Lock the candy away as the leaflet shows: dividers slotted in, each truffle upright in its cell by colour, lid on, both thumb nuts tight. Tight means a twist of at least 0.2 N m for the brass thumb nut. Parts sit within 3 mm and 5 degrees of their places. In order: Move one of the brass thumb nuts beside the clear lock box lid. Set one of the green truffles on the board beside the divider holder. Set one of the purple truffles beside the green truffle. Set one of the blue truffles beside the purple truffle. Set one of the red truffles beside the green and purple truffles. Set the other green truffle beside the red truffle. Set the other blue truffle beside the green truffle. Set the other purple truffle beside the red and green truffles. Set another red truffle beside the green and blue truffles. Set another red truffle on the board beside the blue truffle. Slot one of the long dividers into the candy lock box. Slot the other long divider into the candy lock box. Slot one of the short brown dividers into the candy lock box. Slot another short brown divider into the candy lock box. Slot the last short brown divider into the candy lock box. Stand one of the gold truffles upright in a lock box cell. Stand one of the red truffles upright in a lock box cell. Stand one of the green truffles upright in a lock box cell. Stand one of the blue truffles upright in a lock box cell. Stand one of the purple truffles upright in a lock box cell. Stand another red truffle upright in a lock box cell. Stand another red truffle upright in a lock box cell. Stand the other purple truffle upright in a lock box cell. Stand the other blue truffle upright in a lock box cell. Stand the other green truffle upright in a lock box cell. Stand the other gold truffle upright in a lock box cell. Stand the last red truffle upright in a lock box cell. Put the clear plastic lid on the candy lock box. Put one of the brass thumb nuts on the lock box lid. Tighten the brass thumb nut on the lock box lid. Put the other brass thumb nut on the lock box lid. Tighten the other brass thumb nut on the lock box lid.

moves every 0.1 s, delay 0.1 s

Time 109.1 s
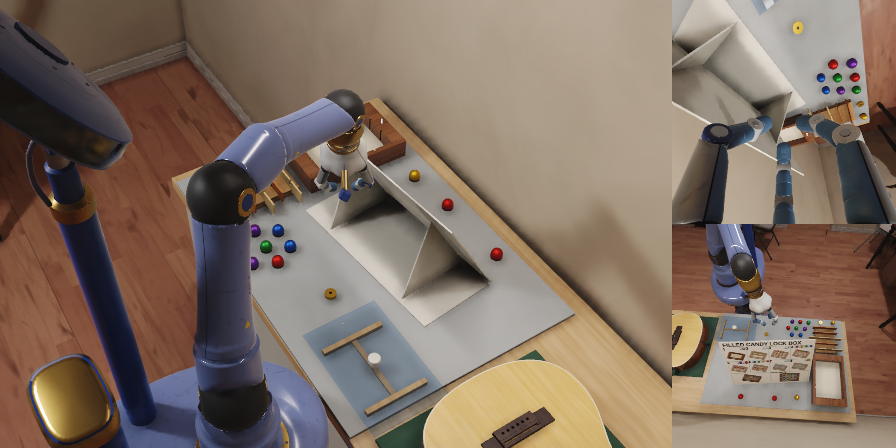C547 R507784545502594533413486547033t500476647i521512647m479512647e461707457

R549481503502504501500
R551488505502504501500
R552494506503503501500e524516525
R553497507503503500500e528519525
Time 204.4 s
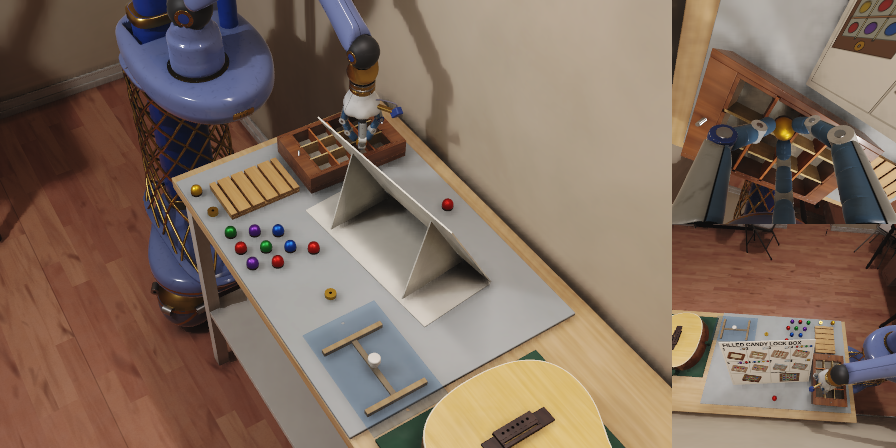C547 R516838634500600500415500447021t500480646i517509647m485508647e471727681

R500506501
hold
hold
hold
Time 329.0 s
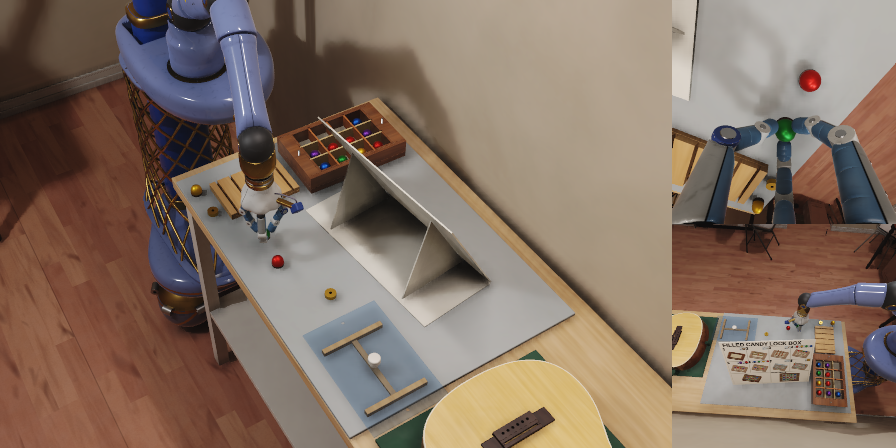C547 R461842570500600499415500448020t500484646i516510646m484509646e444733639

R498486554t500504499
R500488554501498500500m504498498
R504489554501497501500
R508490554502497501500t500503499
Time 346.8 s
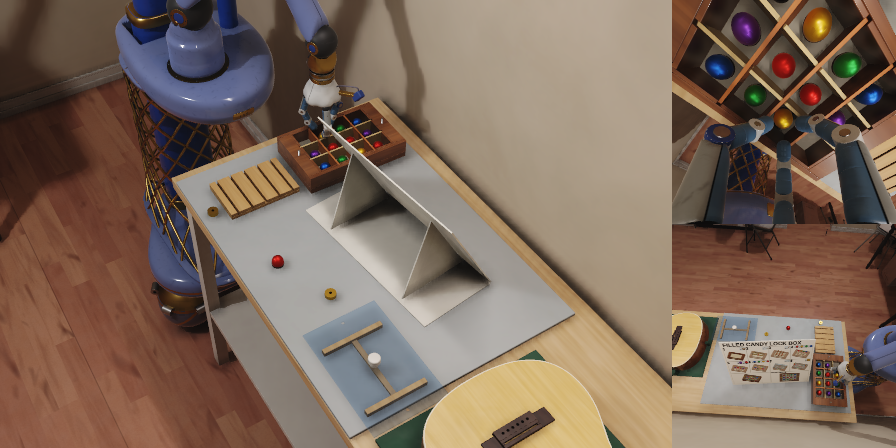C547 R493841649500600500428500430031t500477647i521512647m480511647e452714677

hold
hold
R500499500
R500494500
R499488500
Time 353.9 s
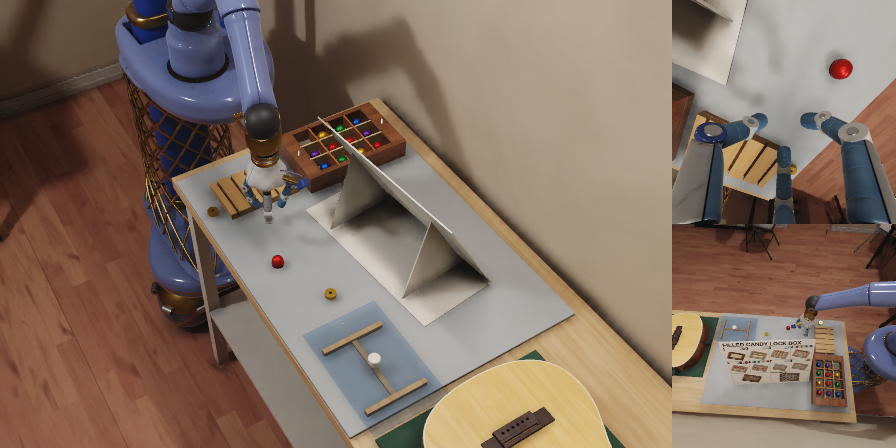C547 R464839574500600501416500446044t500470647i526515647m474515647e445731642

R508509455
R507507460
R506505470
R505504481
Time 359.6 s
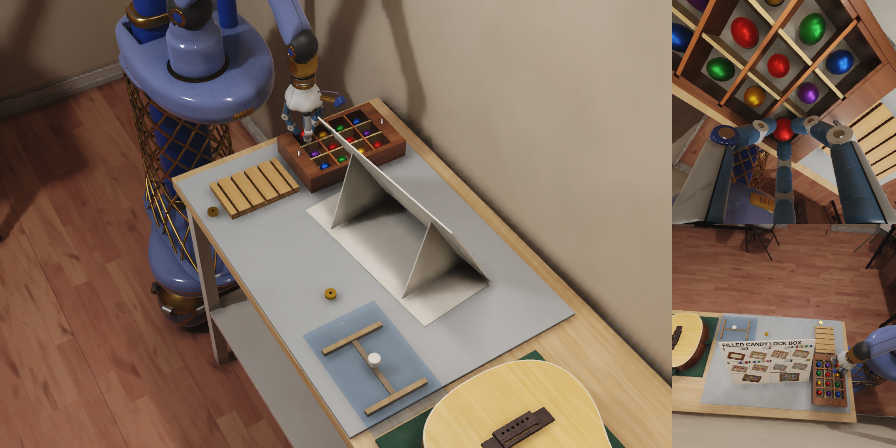C547 R482840642500600499426500433021t500481647i516509646m484509647e447712676

hold
hold
Rt500503499i498499499m503497499
Rt500501500i499500500m501499500
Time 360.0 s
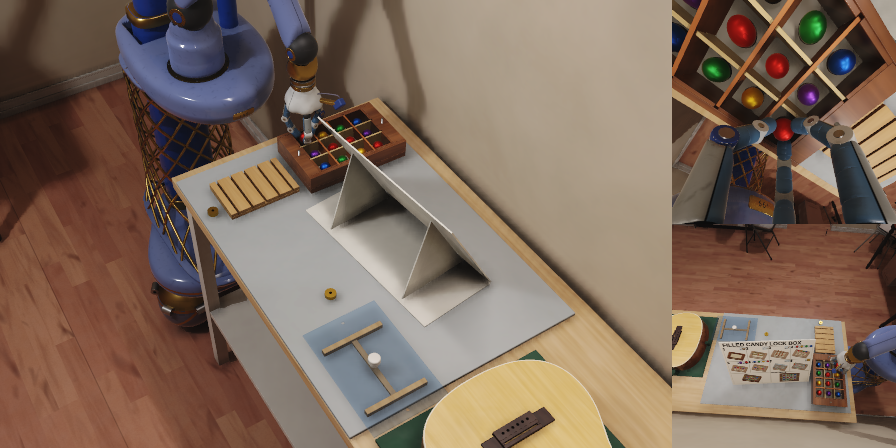C547 R482841642500600499426500433021t500481647i516509646m484509647e447712675

Rt500499500i501500500m499500500
Rt500499500i501501500m499501500
Rt500498500i502501500m498501500
Rt500497500i502501500
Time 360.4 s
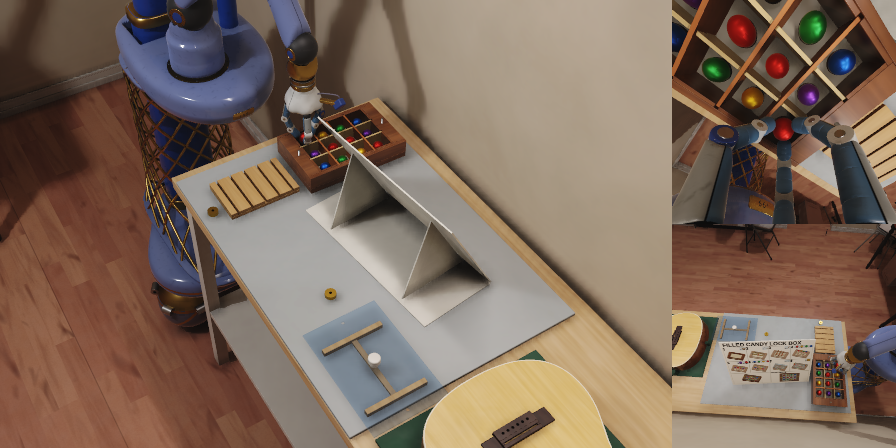C547 R482841642500600499426500433024t500480647i517509646m483510647e447712675

Rt500496499i504502500m496502499
Ri503502500
hold
hold
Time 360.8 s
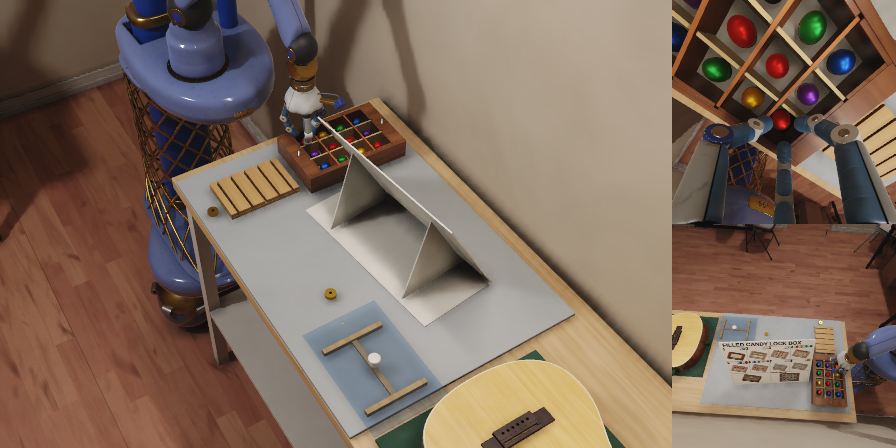C547 R482841642500600499426500433031t500476646i520511646m480512647e447712675

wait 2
R500499500
R500493500
R500488500
R500488500
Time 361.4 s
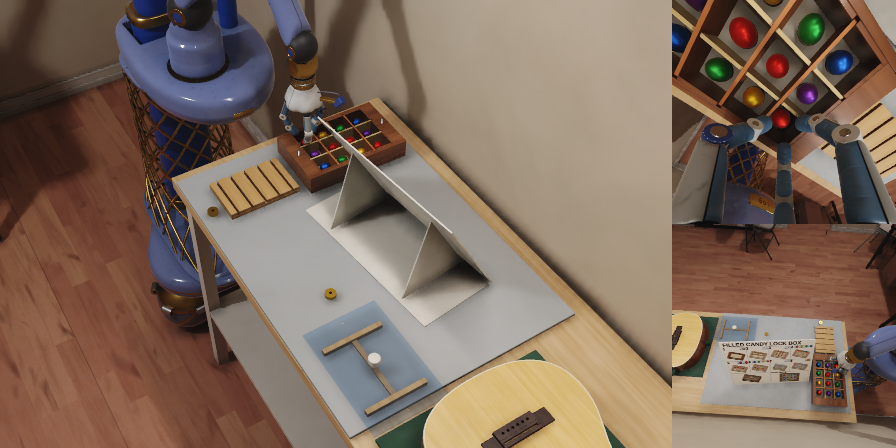C547 R482838642500600499426500433032t500476646i520512647m479512646e445711677

R500491500
hold
hold
hold
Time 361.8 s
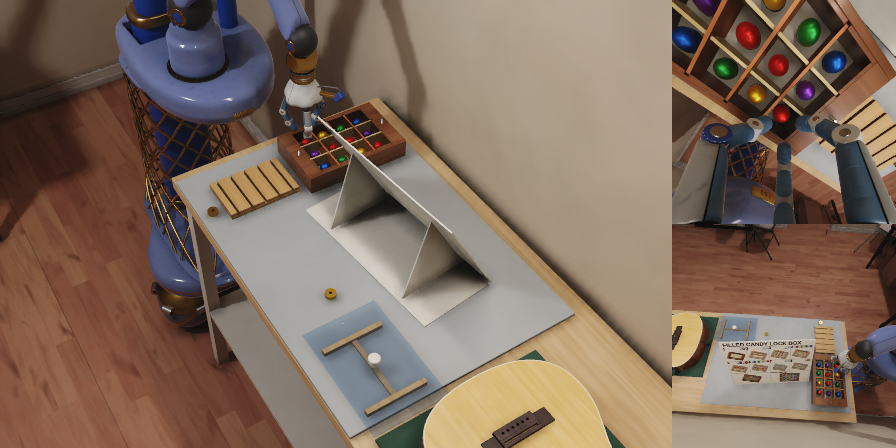C547 R482836642500600499426500433032t500476646i520512647m479512646e444710678

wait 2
R500507500t500504500i496498500m504498500
R500514501501500500500
R500514501t500504500i496498500m504498500
R500510501t500504500i496497500m504497500
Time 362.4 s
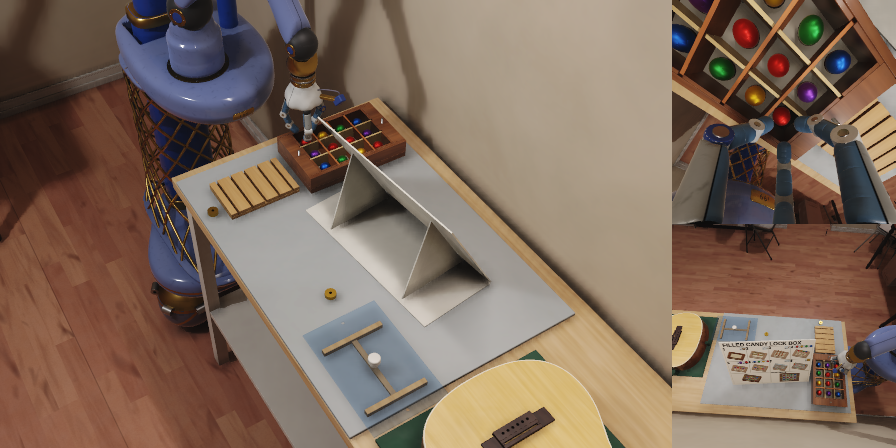C547 R482840642500600500426500433026t500479646i518510647m482511647e447712675

R500505501t500504500i496497500m504497500
Rt500504500i496497500m504497500
R500500500t500504500i495498500m504498500
Rt500504500i495498500m505498500
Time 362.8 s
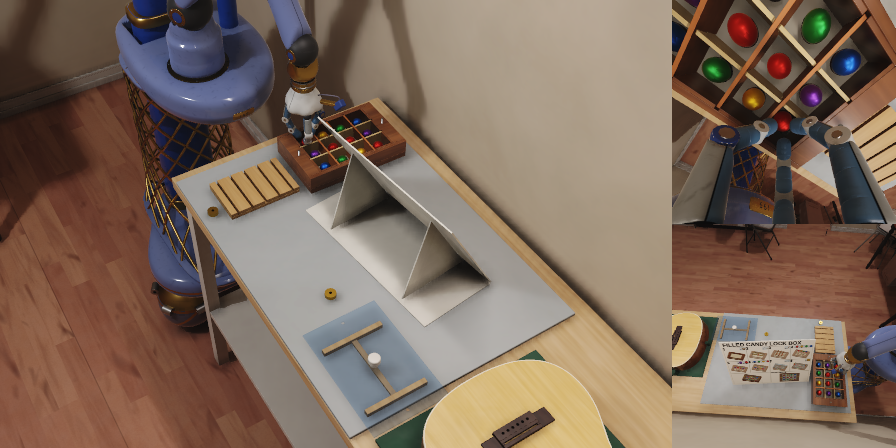C547 R482842643500600500426500433017t500483646i514508647m485508647e448712675

Rt500504500i496498500m505498500
Rt500504500m504498500
Rt500503499i496497498m504497498
Rt500501500i499499500m501499500
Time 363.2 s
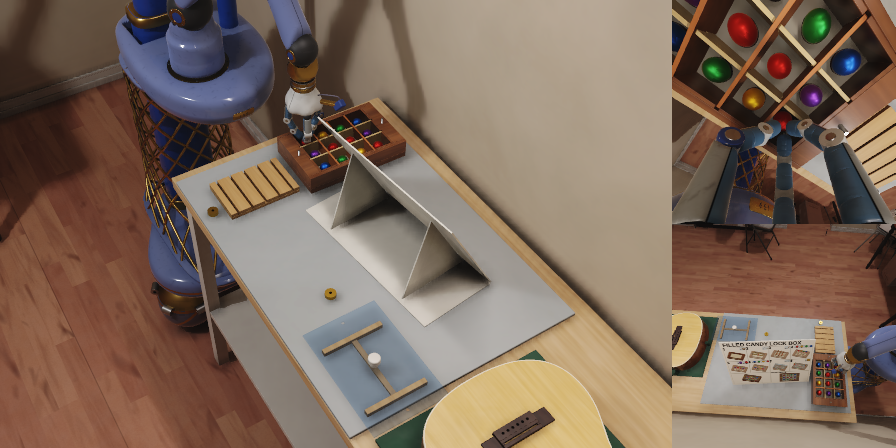C547 R482842643500600500426500433006t500489646i509505647m491506647e448712675

Rt500502499i497498498m503498498
Rt500505498i493496496m507496496
Rt500501500i499500500m501499500
Rt500503499i495498498m504498498
Rt500499501i502502501m498501501
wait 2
R500502500
R500505500e501502495
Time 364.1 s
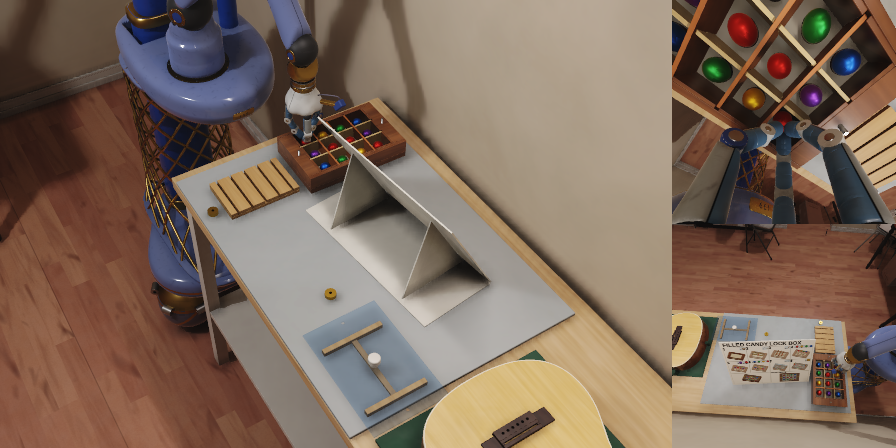C547 R482842643500600500426500433004t500490646i508505646m492504646e448713675

R500504500
R500502500
hold
hold
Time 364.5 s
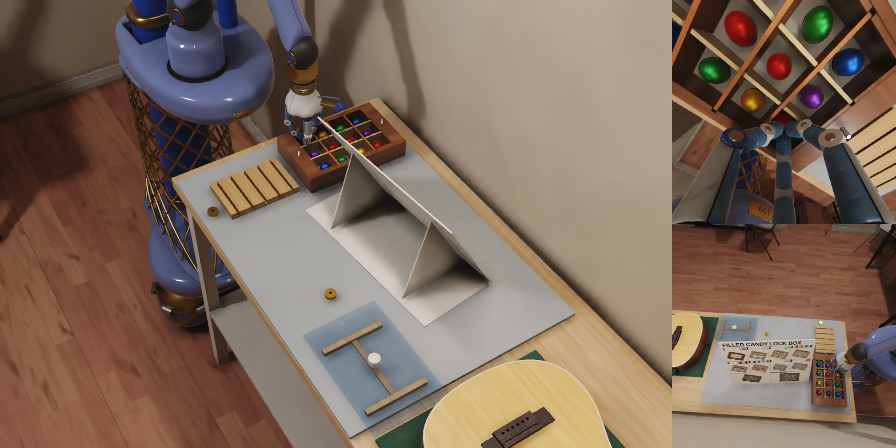C547 R482844643500600500426500433004t500490646i508505646m491505646e448713673

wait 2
Rm500501501
hold
Rt500500501
hold
Rm501500500
R499500499t500499500
hold
R498501499
hold
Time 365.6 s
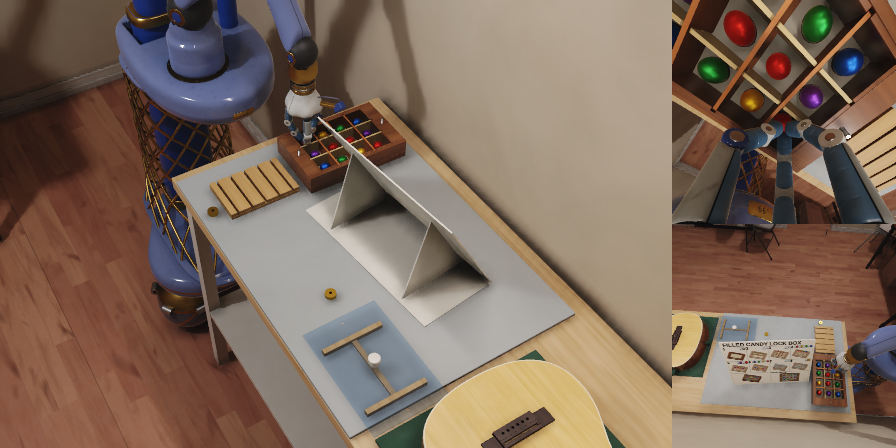C547 R482844643500600500426500433004t500490647i508505646m491506647e448713673

Rm500499499
R500499499
R500491499
R499482500
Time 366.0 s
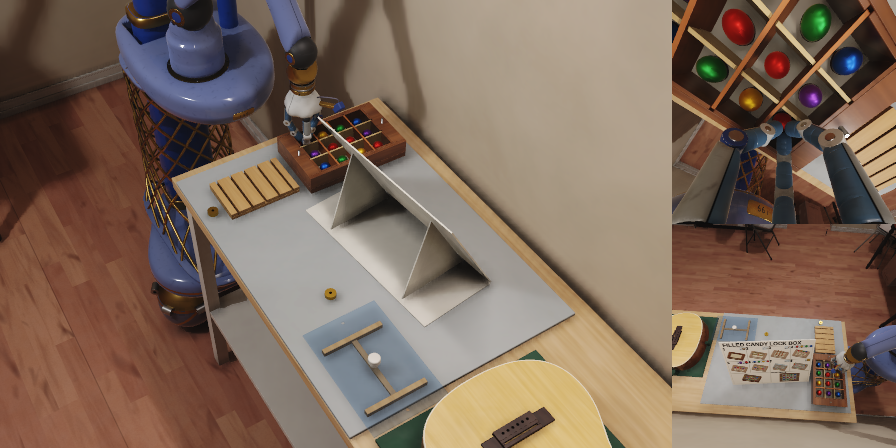C547 R482842642500600500426500433004t500490647i508505646m492505646e447712674

R499481501
R500486500
R501493499
R500497500
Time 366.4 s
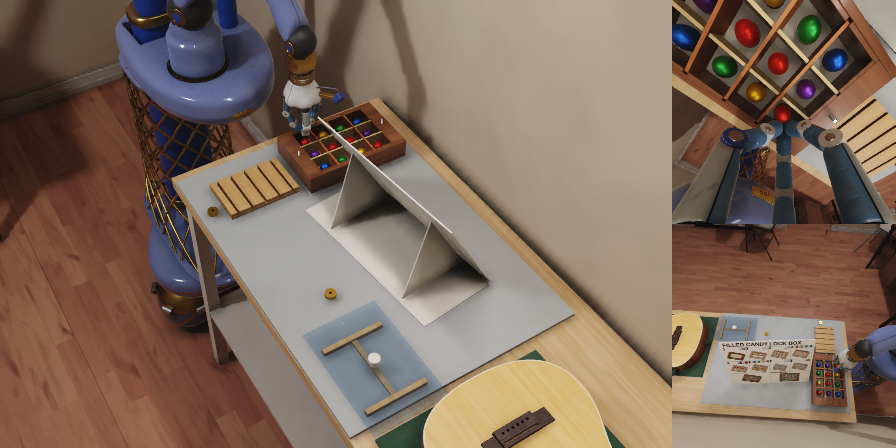C547 R482836642500600500426500433004t500490647i508505646m492505646e443710677

hold
hold
hold
R499496499500496500500t500494500i505503500m495503500
R497493499500491500500t500489500i510506500m490506500
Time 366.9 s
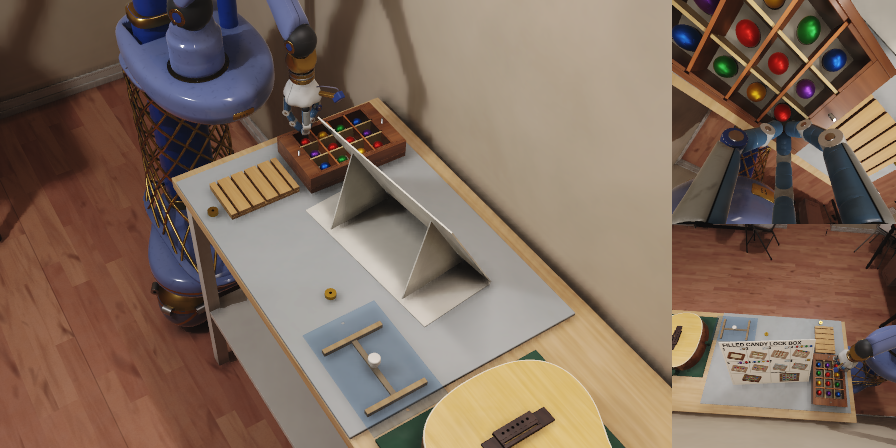C547 R482836642500600500426500433004t500490647i508505646m492505646e443710677

R496494499500486500500t500484500i515508501m485509501
R497495499500483500500t500483500i516509501m484509501
R496496498500482500500
R495496498500481500500i507504500m493504500
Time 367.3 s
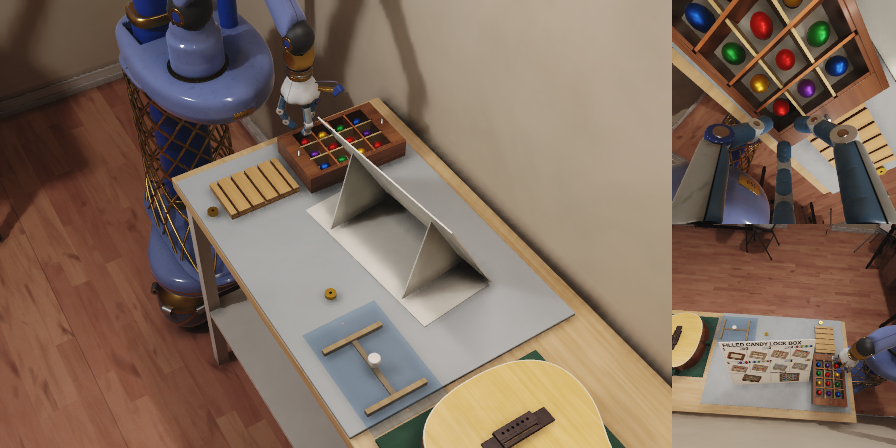C547 R480833642500600500443500418039t500472647i523513647m477513647e439708677

R495496498500481501500
R495496498500481501500
R494496498500481500500
R492496497500481500500
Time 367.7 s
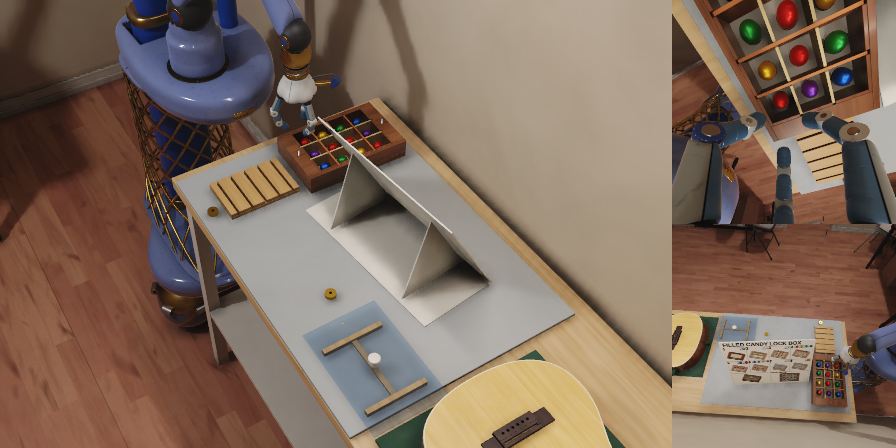C547 R478831641500600500470500405048t500468647i528516647m472516647e437707677

R492495497500482500500
R492495497500482500500
R491495497500481500500
R490495496501481500500
